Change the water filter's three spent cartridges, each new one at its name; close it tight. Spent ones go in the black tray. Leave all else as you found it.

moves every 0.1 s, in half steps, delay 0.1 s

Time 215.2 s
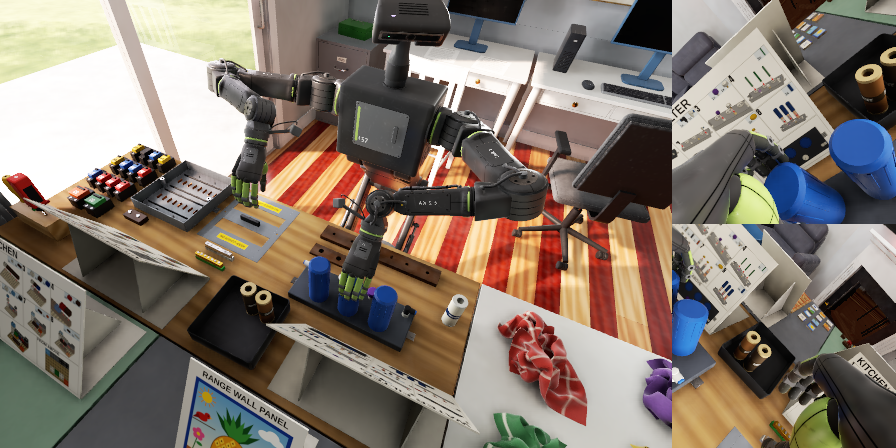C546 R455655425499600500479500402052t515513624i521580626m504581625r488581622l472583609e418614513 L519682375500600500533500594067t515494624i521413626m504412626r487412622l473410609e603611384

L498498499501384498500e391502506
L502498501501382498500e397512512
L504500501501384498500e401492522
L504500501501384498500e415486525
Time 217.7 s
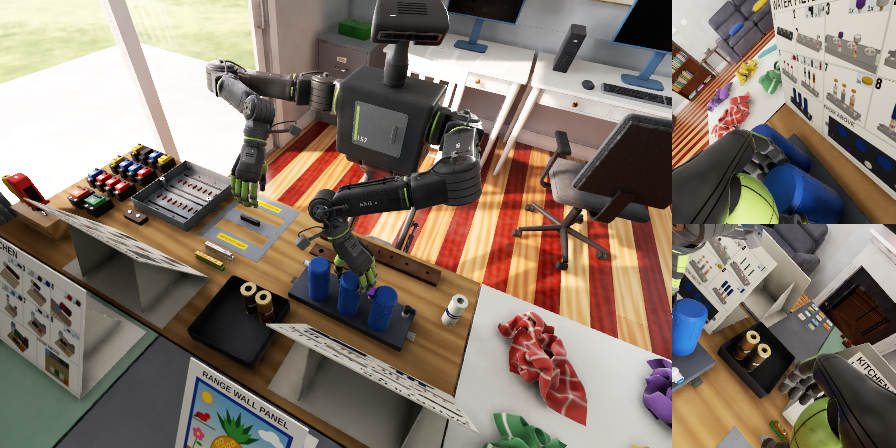C546 R454655425500600500479499402052t515513624i521580626m504581625r488581622l472583609e418614513 L518682375500600500428500569051t516485624i521420625m504419625r487425622l472412610e571606388

L504500501500610500500
L506500502500610500500e587482492
L506500502499610502500
L506500500499610502500e599498499
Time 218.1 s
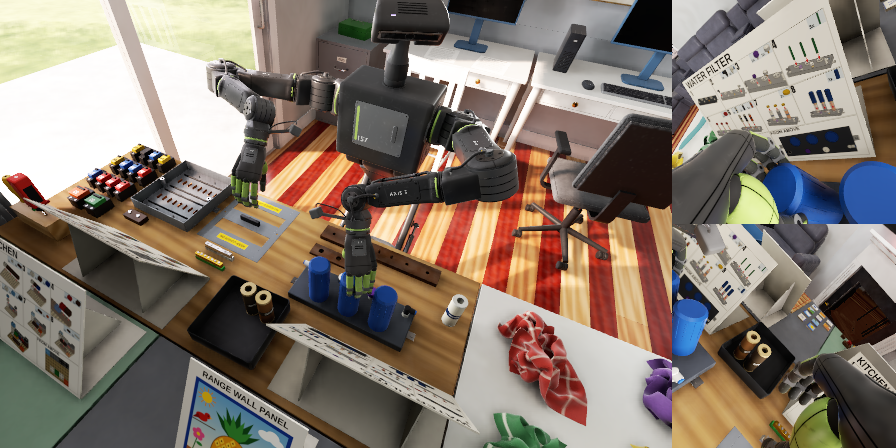C546 R455655425500600500479500402052t515513624i521580626m504581625r488581622l472583609e418614513 L518683375501600501503499600051t516486624i521420625m504419625r487425622l473412610e587601386

L506500500500610500500
L506500500500598500500e570496508
L506500500499576502500
L506502500501562502500e516474510
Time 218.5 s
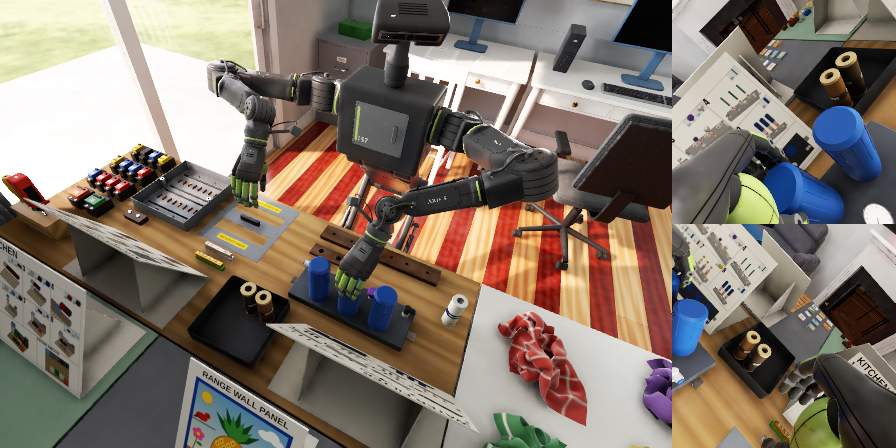C546 R455655425500600500479500402052t515513624i521580626m504581625r488581622l472583609e418614513 L519683376501600500574499568051t517485624i521420625m504419625r487426622l473412610e606600387

L504500499502558501500t500463489
L504500499500552500500r500506499e497482505
L504500499499546502500e516522496
L505500497499542502500e530558487
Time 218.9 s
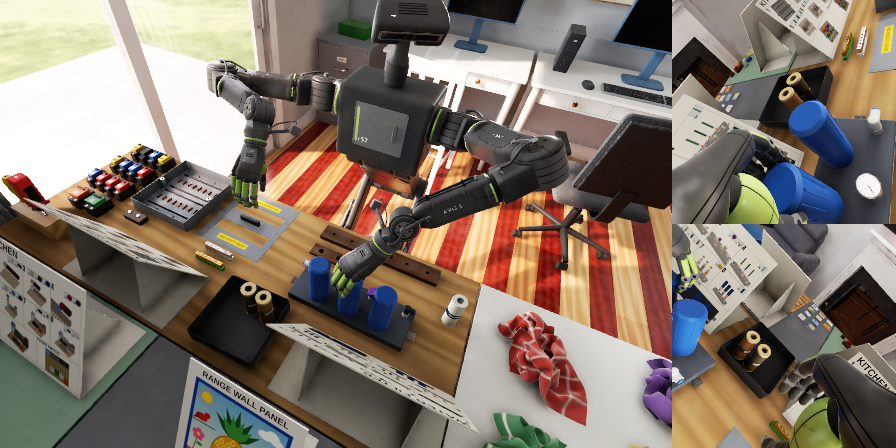C546 R455655425500600500479500402052t515513624i521580626m504581625r488581622l472583609e418614513 L519683376501600500596499529051t516485624i521419625m504419625r487426622l473412610e607595388

L505500497500542500500t500462489r501501499
L505500497500544500500
L505500497500556500500t499463489r501502499
L505500497500568500500r500505499
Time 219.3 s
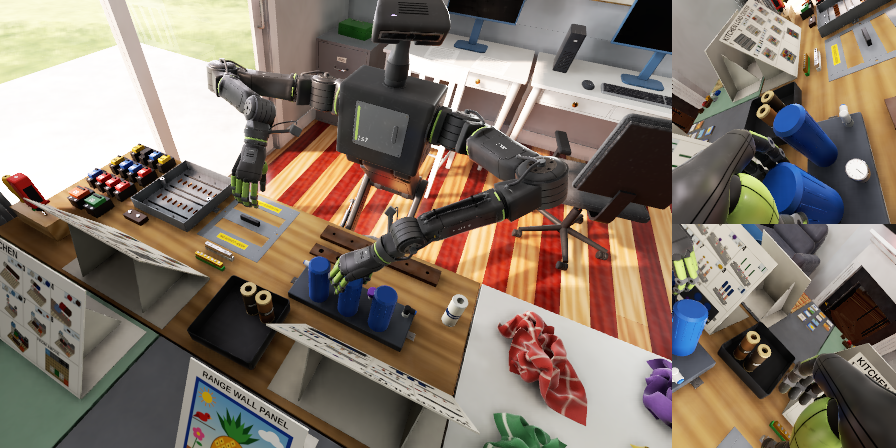C546 R455655425500600500479500402052t515513624i521580626m504581625r488581622l472583609e418614514 L519683376501600500600499492051t516485624i521419625m504419625r488426621l473412610e613610386

L505500497502576501500
L505500497500588500500e445542488
L505500497500600500500
L505500497500584500500e425522493
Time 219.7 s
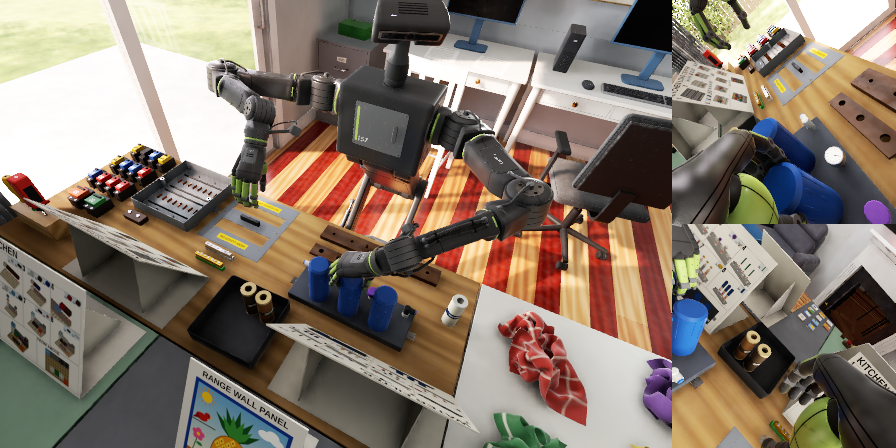C546 R455655425500600500479500402052t515513624i521580626m504581625r488581622l472583609e418614514 L520683376500600500582500443051t515485624i521419625m504419625r487426621l473412610e607618384

L504500499502560501500
L504500499500548500500
L504500499500546500500e449504499
L504500499501546498500
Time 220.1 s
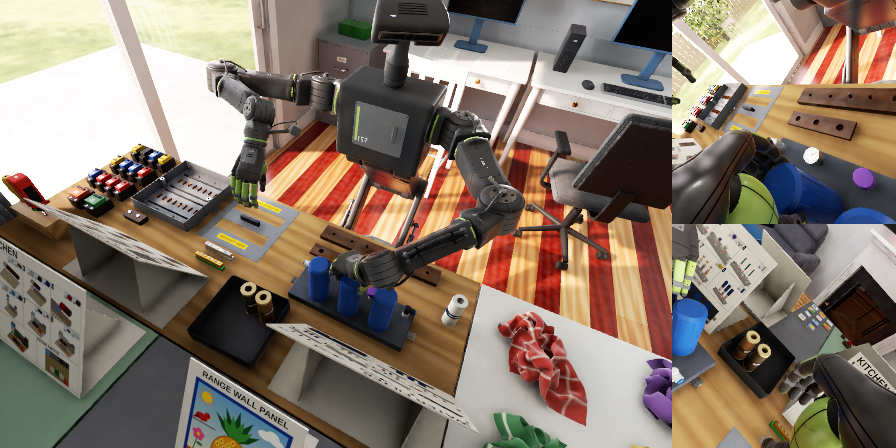C546 R455655425500600500479500402052t515513624i521580626m504581625r488581622l472583609e418614513 L520683375500600500543500410051t516485624i521419625m504419625r487427621l473412610e594622383

L504500499501546498500
L504500501500546500500t497463489i500523496r501503500
L504500501500546500500
Re501500496 L506500502500536500500t494463488m502514497r501499500e461496506
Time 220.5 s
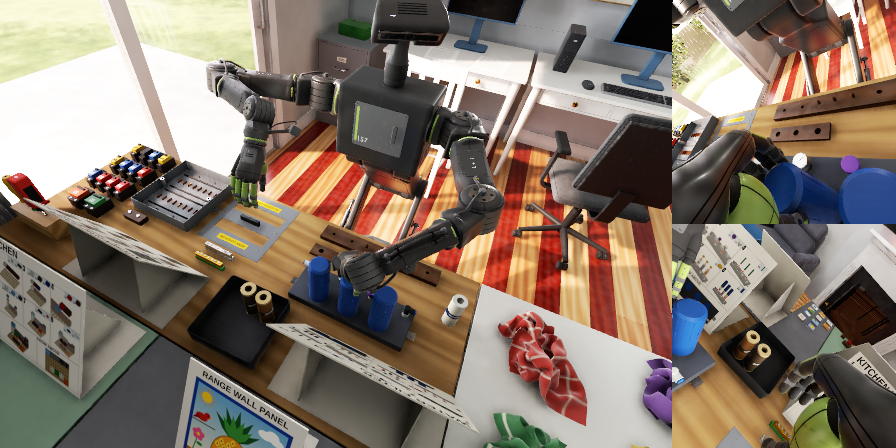C546 R454655425500600500479500402052t515513624i521580626m504581625r488581622l472583609e418614514 L519683375500600500511500401051t519485624i520419625m503419625r487428621l473412610e584622383

L504498501500494500500t490463488i502524495r500496500
Lt487463488
Lt488463488r500503499
hold
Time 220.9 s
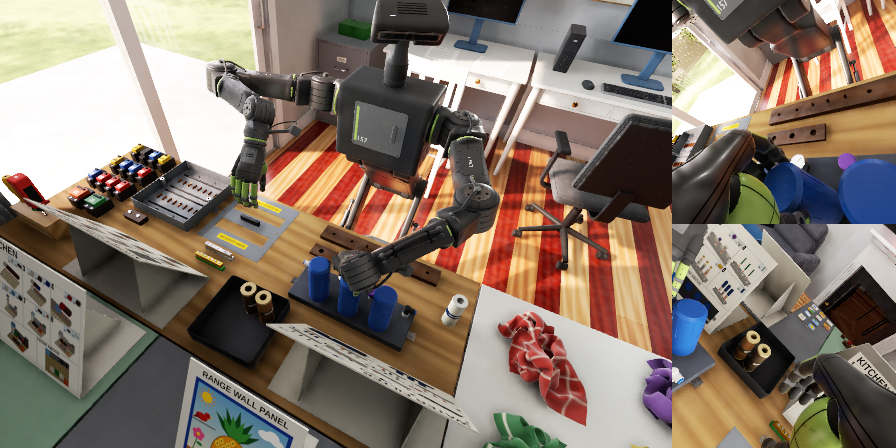C546 R455655425500600500479500402052t515513624i521580626m504581625r488581622l472583609e418614513 L520683375500600500508500400050t520484624i522419625m502419626r487425621l473412610e582622383

Lt490464489
Lt494470492i499518497m502512498r500503500
Lt496488498i500507499m501505499r500501500
Lt500501500i500499500m500499500r500499500
L502496501500502500500t500503500i500497500m500497500r500496500l500497499
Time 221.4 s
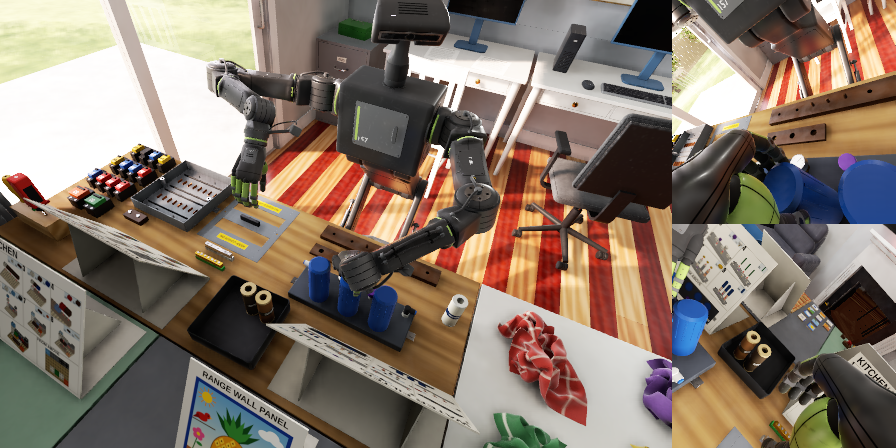C546 R455655425500600500479500402052t515513624i521580626m504581625r488581622l472583609e418614514 L520683375500600500508500400052t520485624i522419625m502419626r487427621l473412610e582622383

Lt499504500i500495500m500495500r500494500l500495498
L501496502500500500500t497514500i499488500m501487500r500485500l500492497
Lt496512500m501490500r500486500l500492497
L504496501499498502500t496507500i499497500m501497500l499495498
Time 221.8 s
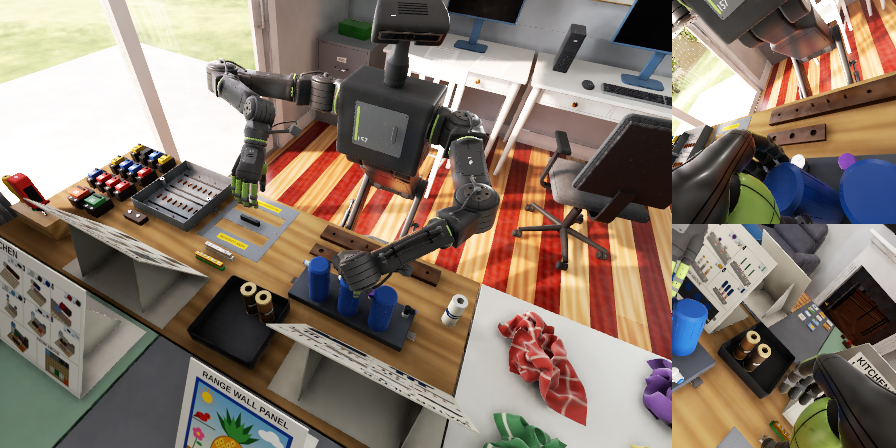C546 R455655425500600500479500402052t515513624i521580626m504581625r488581622l472583609e418614514 L519683375500600500507500400063t520491624i522412626m502413626r487419622l473409609e582622384

L504494501l500501501
L502478501500502500500t498499500m501503500l500504502
L504458501498506499500t499499500
L511444499498510499500i500501500
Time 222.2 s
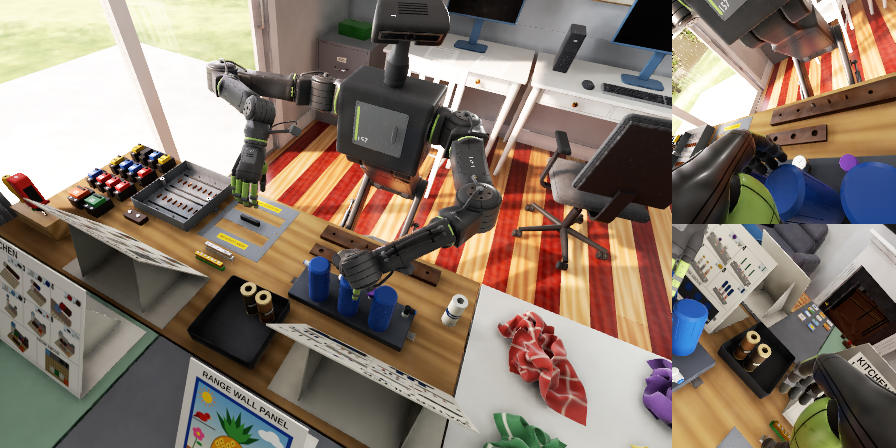C546 R455655425500600500479500402052t515513624i521580626m504581625r488581622l472583609e418614514 L519681375500600500507500400074t516498624i521409626m503409626r487410621l472406608e583621383

L521440491500516500500t500499500
L543450476500524500500
L567470466500530500500
L579496461500534500500
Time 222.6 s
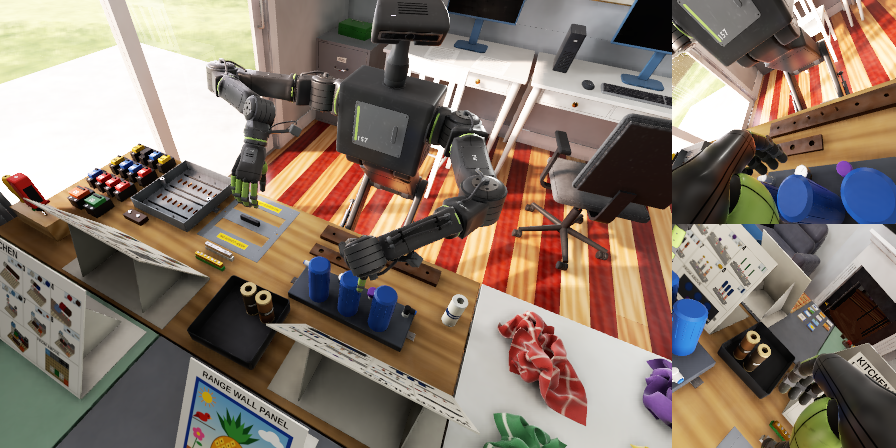C546 R454655425500600500479500402052t515513624i521580626m504581625r488581622l472583609e418614514 L524669372500600499495499400073t515497624i521410626m504410626r487409621l472408608e584616383

L577518460500534500500e519502497
L555540471501526498500
L531554485499518498500
L513560497499512498500
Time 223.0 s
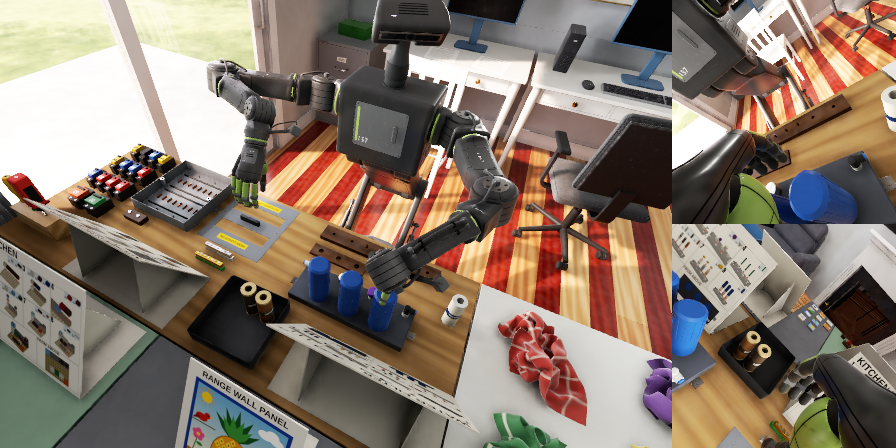C546 R455655425500600500479500402052t515513624i521580626m504581625r488581622l472583609e418614514 L539672364499600500472500404072t515497624i521410626m504410626r487409621l472408608e589617383

L504552501
L501530502500500500500
L502508501
hold
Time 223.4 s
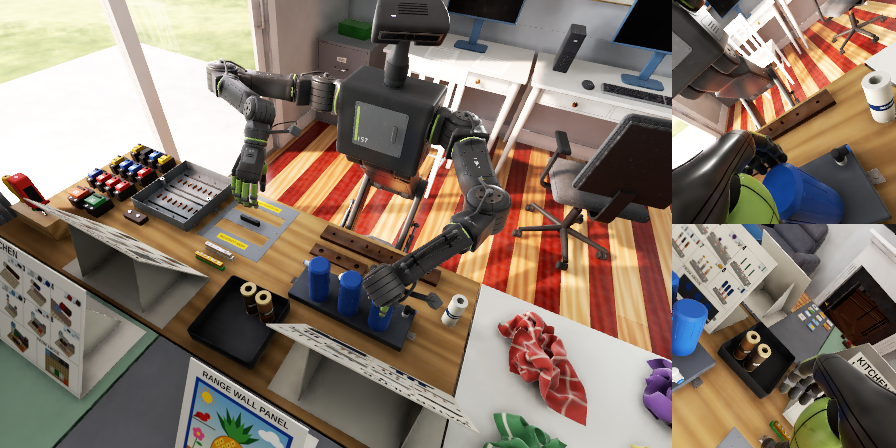C546 R455655425500600500479500402052t515513624i521580626m504581625r488581622l472583609e418614514 L540683364500600500467500406072t515497624i521410626m504410626r487409621l472408608e588622383

hold
Lt500495500i500504500m500504500r500505500l500505501
Lm500505500l500507501
Lt500495500i500504500m500505500r500505500l500507501
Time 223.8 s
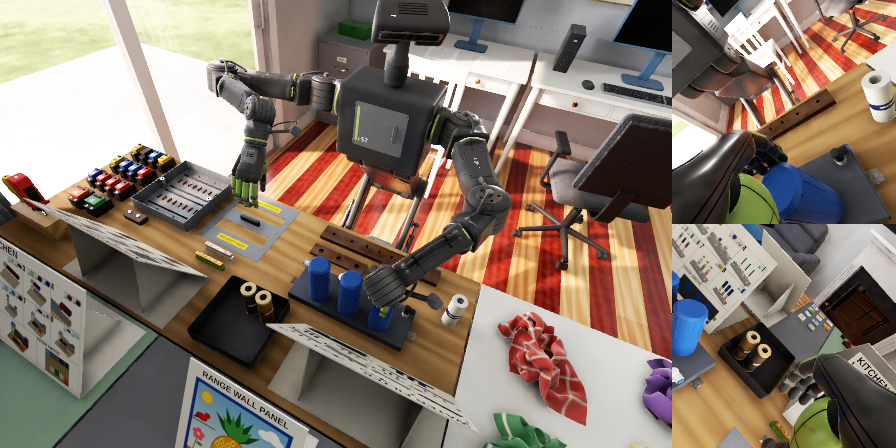C546 R455655425500600500479500402052t515513624i521580626m504581625r488581622l472583609e418614514 L541683363500600500467500406068t515495624i521412626m504412626r487412621l473411609e588622383

Lt500495500i500505500m500505500r500505500l500505500
Lm500505500r500505500l500505500
Lt500496500i500505500m500505500r500505500l500504500
Lt500496500i500505500m500500499r500505500l500504500
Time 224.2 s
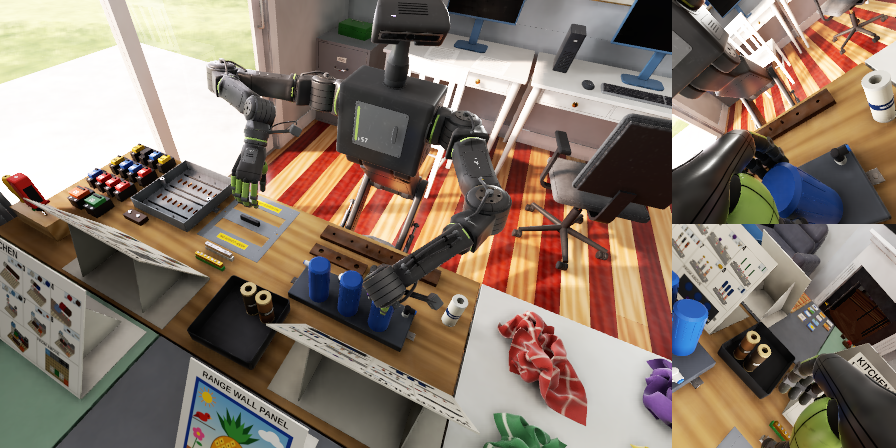C546 R455655425500600500479500402052t515513624i521580626m504581625r488581622l472583609e418614514 L541683363500600500467500406058t515489624i521417626m504417626r487418621l473419609e588622383

Lt500496500i500505500r500505500l500504500
Lt500496500i500502500m500503499l500501500
Lt501481497i500510499m500508499
Lt502467492i499518497m500511498
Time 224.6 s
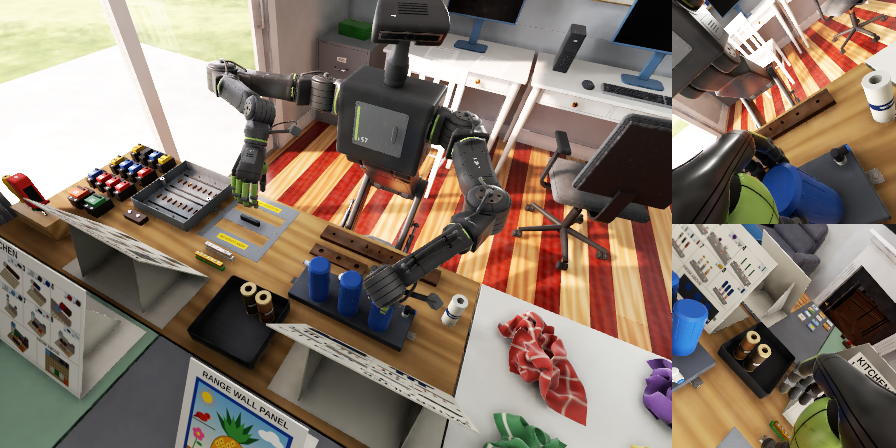C546 R455655425500600500479500402052t515513624i521580626m504581625r488581622l472583609e418614514 L541683363500600500467500406054t515487624i521419626m504417625r487423621l472422609e588622383

Lt503462490i499521496m500512498
L501498502500494500500t503462489i499523496m500514498r500501500l500501500
L501498504499456502500r500502500l500502500e530498497
L502496509499410502500m500515497
L500496508499386502500t508462489r500505499e595502500
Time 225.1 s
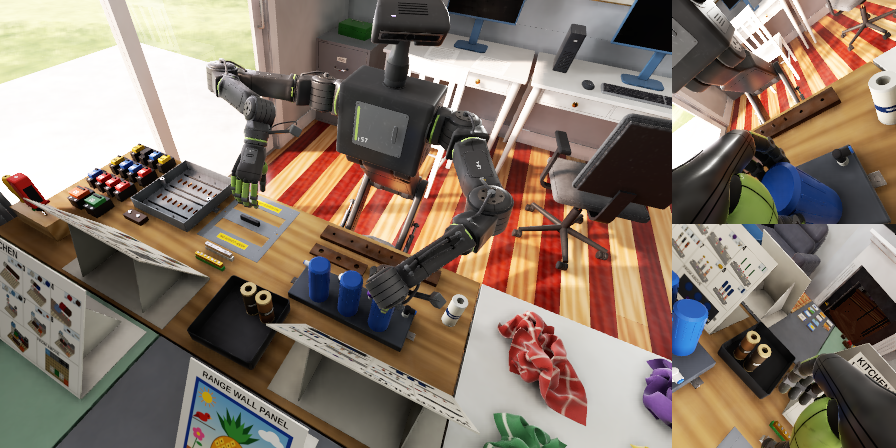C546 R455655425500600500479500402052t515513624i521580626m504581625r488581622l472583609e418614514 L541683363500600500480500402051t512485624i523420626m504417625r487424621l472422609e591622383

L498496506501380502500e608496508
L498496506501380502500
L501498504500382500500
L499498502499390502500e595486531
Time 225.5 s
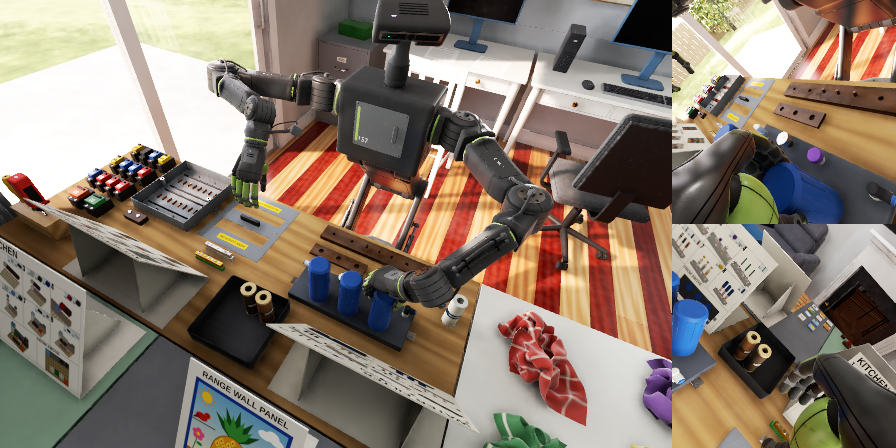C546 R455655425500600500479500402052t515513624i521580626m504581625r488581622l472583609e418614514 L541683364500600500563499422051t516485625i522420626m503418625r487427621l472423609e613622385

L499498502499398502500
L499496502501410502500e552470524
L499498502499426502500
L500498500499436502500
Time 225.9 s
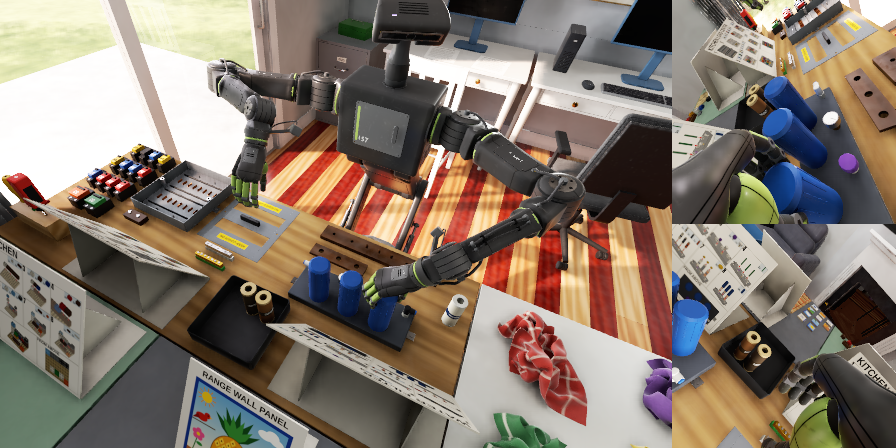C546 R455655425500600500479500402052t515513624i521580626m504581625r488581622l472583609e418614514 L540683365500600500600500494051t517485624i522420626m503418625r487427621l472423609e631615392

L500498500499440502500e508466508
L499498502500442500500e503474505
L499498502500442500500e502504501
L500498500500440500500e504522499
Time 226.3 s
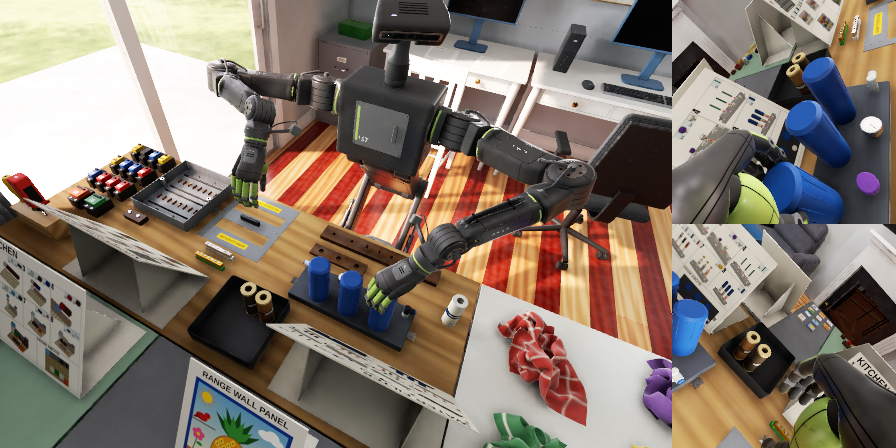C546 R455655425500600500479500402052t515513624i521580626m504581625r488581622l472583609e418613513 L540683365501600500593500537051t517485624i522420626m503418625r487427621l472423609e633612393

L502498501499440502500t501462488i498523495m502514497r501502500
L502498501500434500500
L501498498500420500500
L501498498500410500500
